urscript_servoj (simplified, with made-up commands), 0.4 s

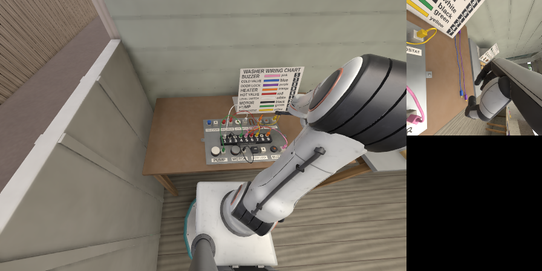R joints 35 10 124 -95 37 60, 434 -433 150, -33 -44 -83, 73 -68 7, 22, tips 24 36 155, 24 97 156, 9 62 106, -14 57 94, -31 55 85. Torso joints 537. Base. Head 0 56. Camera 11 155 751, 55 0 -83, 0 -100 0
servoj([0.6055, 0.1792, 2.1622, -1.6536, 0.6473, 1.0465])
rq_move(214)
set_thumb([0.024, 0.036, 0.155])
set_index([0.024, 0.097, 0.156])
set_middle([0.009, 0.062, 0.106])
set_ring([-0.014, 0.057, 0.094])
set_little([-0.031, 0.055, 0.085])
set_torso([0.537])
set_base([0.000, 0.000, 0.0000])
set_head([-0.0002, 0.9843])

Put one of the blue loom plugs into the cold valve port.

servoj([0.5868, 0.5532, 1.8081, -1.6497, 1.1577, 0.8758])
rq_move(215)
set_thumb([0.024, 0.037, 0.155])
set_little([-0.030, 0.055, 0.085])
set_base([0.000, 0.000, 0.0001])
